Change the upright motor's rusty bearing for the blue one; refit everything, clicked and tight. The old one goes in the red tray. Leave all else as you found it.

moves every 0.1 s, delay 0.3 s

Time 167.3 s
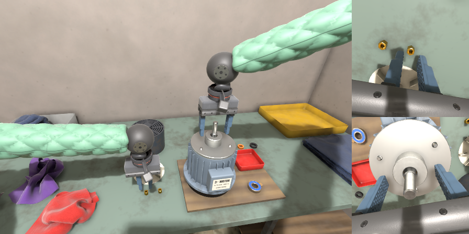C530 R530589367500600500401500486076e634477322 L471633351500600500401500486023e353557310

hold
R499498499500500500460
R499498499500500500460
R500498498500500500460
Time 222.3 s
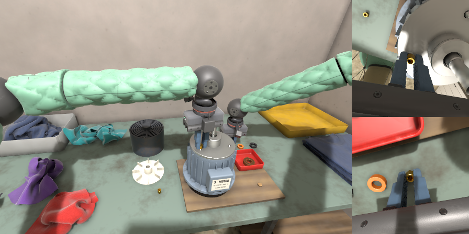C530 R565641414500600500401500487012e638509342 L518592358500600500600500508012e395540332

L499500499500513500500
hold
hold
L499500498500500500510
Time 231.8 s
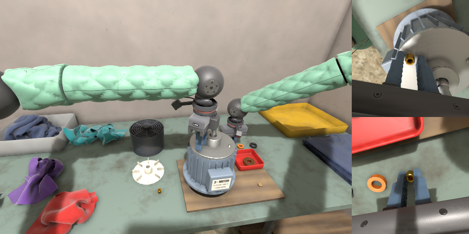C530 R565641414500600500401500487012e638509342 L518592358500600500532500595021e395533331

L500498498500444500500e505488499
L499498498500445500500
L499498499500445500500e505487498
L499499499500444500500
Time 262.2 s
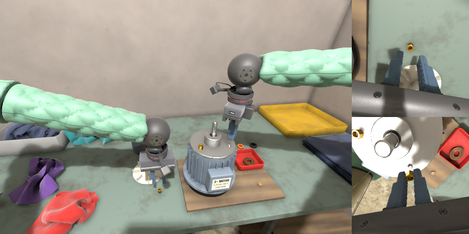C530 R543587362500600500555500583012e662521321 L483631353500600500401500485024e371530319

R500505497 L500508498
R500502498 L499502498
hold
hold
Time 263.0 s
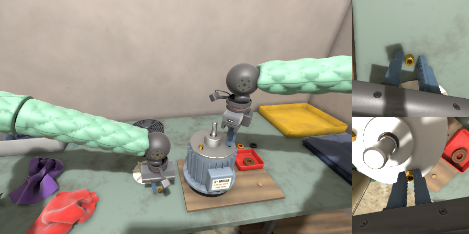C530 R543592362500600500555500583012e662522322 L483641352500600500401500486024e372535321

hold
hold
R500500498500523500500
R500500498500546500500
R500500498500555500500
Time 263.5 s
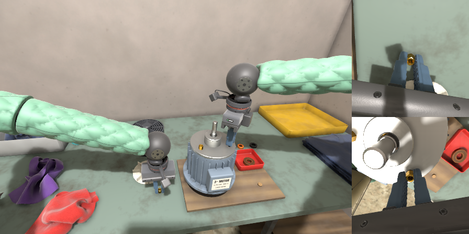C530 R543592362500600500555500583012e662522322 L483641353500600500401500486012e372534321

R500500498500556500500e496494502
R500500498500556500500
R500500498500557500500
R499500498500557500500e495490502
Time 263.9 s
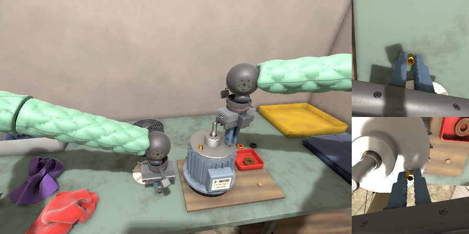C530 R543592362500600500597500526012e661519321 L483641353500600500401500486012e372534321

R499500498500556500500
R499500498500557500500
R499500498500557500500e495490502
R500500498500556500500
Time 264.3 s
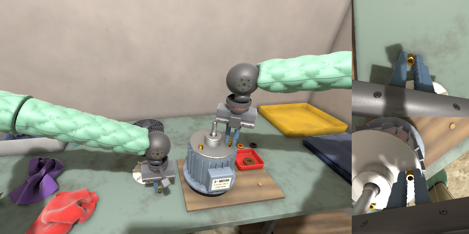C530 R543592362500600500584500446012e660515320 L483641353500600500401500486012e372534321

R500500498500556500500
R499500499500558500500
R499500499500558500500e493487502
R499500499500556500500
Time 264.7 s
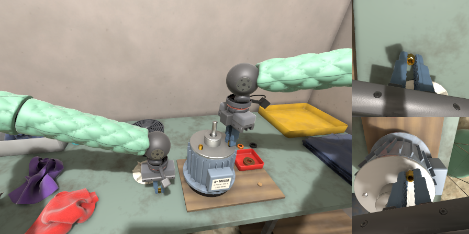C530 R543592362500600500519500402012e659511319 L483641353500600500401500486012e372534321

R499500499500556500500
R499500499500558500500
R499500499500558500500e491484500
R499500499500557500500
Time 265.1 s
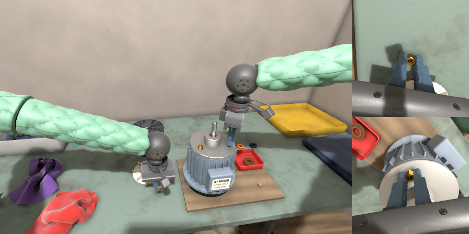C530 R543592362500600500441500419012e657505318 L483641353500600500401500486012e372535321

R500500499500556500500
R499500499500557500500
R499500499500557500500
R500500499500558500500e485476499
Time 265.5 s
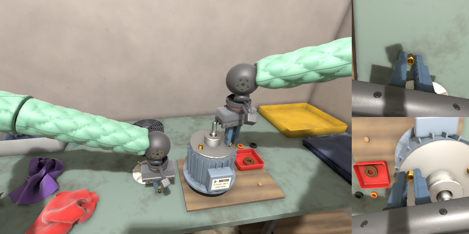C530 R543592362500600500401500489012e654497316 L483641353500600500401500486012e372534321

R500500499500557500500
R500500499500555500500
R500500499500552500500
R500500499500533500500
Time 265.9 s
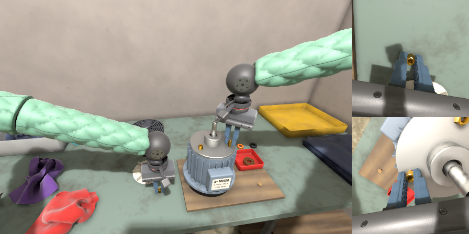C530 R543592362500600500425500566012e648486313 L483641353500600500401500486012e372535321

hold
R500500499500503500500
hold
hold
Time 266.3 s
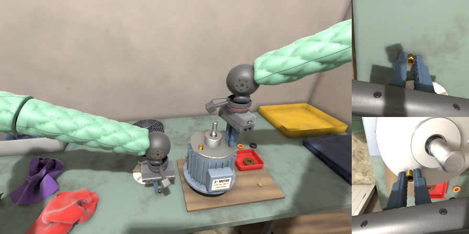C530 R544592362500600500464500593012e644479311 L483641353500600500401500486012e372535322

R500500499500500500510
R500500499500500500509
hold
R499498498
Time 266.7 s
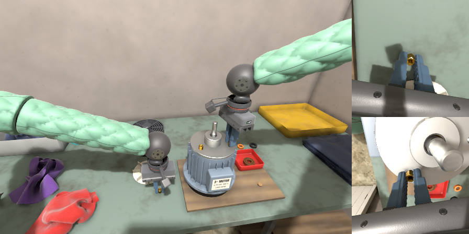C530 R543592362500600500465500594013e644479311 L483641353500600500401500486012e372535321

R499497498501496500500
R499498498501477499500
R499499498500457499500
R500499499500447500500
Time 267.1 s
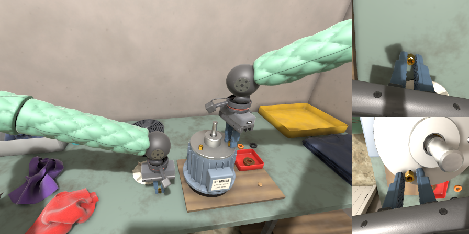C530 R543592362500600500463500593021e644479311 L483641352500600500401500486012e372534321

R500498499500445500500
R500498498500443500500
R499498498500444500500 L499499498
R499498498500445500500
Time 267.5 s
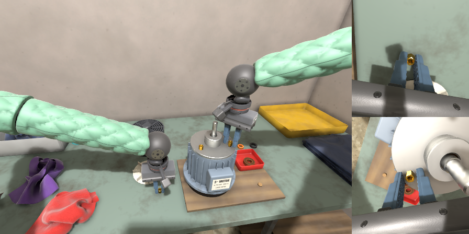C530 R543592362500600500411500546021e650490314 L483641353500600500401500486012e372534321

R499499499500445499500e506523512
R499499499500444500500
R500499498500445500500
R500498498500443500500
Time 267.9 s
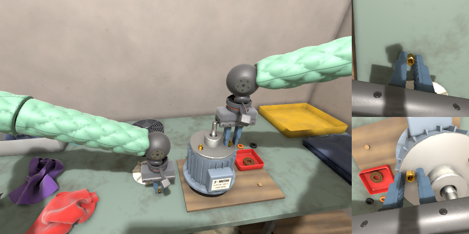C530 R543592362500600500403500476021e654497316 L483641352500600500401500486012e372535321

R499498498500445500500
R499498499500445499500
R499498499500445500500e502513507
R499499499500443500500
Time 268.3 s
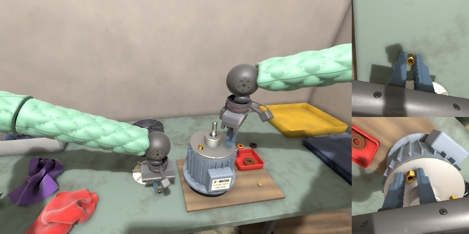C530 R543592362500600500461500408021e658507318 L483641352500600500401500486012e372534321

R500499498500443500500
R500498498501444500500e500512506
R500498498500444500500
R500498499500444500500
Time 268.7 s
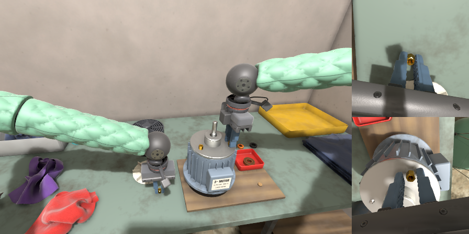C530 R543592362500600500541500409021e659512319 L483641352500600500401500486012e372534321

R499498499500445500500
R499498498500444500500e500509506
R499498498500443500500
R500499499500444500500
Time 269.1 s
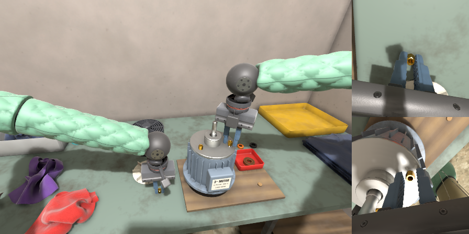C530 R543592362500600500594500467021e660516320 L483641352500600500401500486012e372534321

R500499499501445500500
R499498498501451500500e500507504
R499498498500460500500
R500499499499475500500
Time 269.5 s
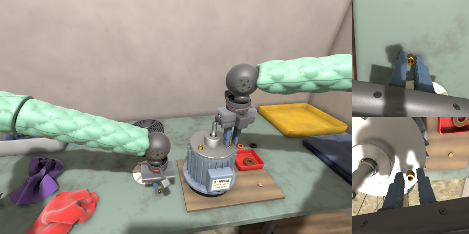C530 R543592362500600500592500538021e661519321 L483641352500600500401500486012e372535321

R500498499500491500500
R499498498
R499498498500500500479
hold
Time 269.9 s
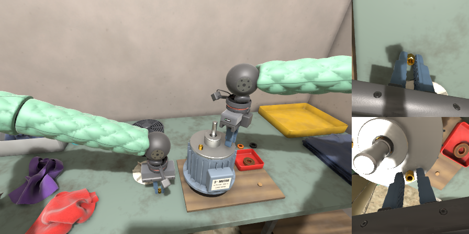C530 R543592362500600500564500577021e662522321 L483641352500600500401500486012e372534321

hold
hold
hold
hold
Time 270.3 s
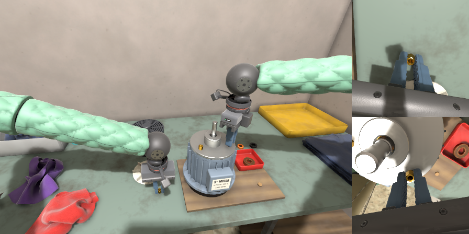C530 R543592362500600500563500577012e661521322 L483641352500600500401500486012e372535321

R500499499500523500500
R500499499500546500500
R499499499500555500500e496494502
R499499499500556500500
R499499499500556500500
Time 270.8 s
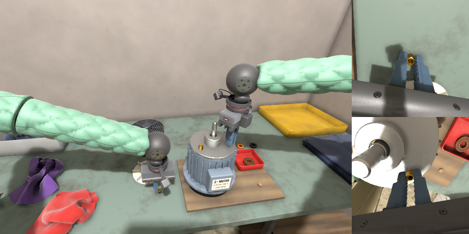C530 R543592362500600500585500553012e661520321 L483641352500600500401500486012e372535321

R499499499500556500500e496491502
R500499499500555500500
R500499499500555500500
R499499499500556500500e495490501
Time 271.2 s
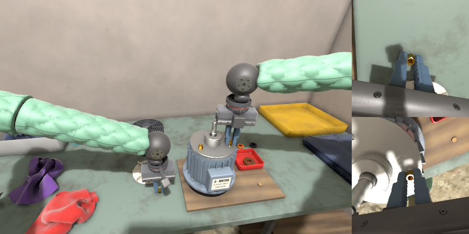C530 R543592362500600500596500473012e660517321 L483641353500600500401500486012e372534321

R499499499500556500500
R499499499500556500500
R499499499500556500500e494488502
R499499499500557500500
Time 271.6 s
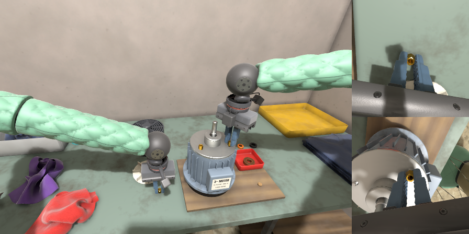C530 R543592362500600500547500412012e660513320 L483641353500600500401500486012e372534321

R499499499500556500500
R499499499500556500500e493486500
R499499499500557500500
R499499499500556500500
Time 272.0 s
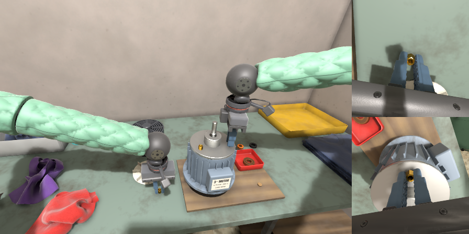C530 R543592362500600500467500406012e658508319 L483641353500600500401500486012e372535321

R499499499500555500500e491483500
R499499499500555500500
R499499499500556500500
R499499499500556500500
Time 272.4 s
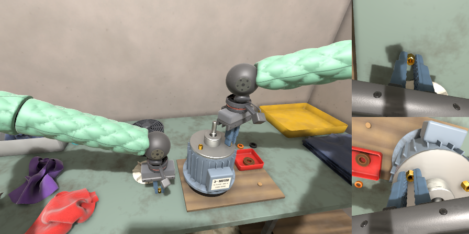C530 R543592362500600500408500461012e655501317 L483641353500600500401500486012e372535321

R499499499500556500500e487478499
R500499499500556500500
R500499499500556500500
R499499499500556500500
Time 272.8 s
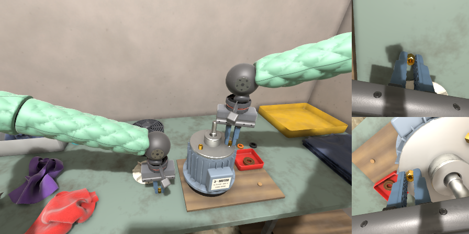C530 R543592362500600500405500531012e652493315 L483641353500600500401500486012e372534321

R499499499500551500510
R500499499500532500509
hold
hold
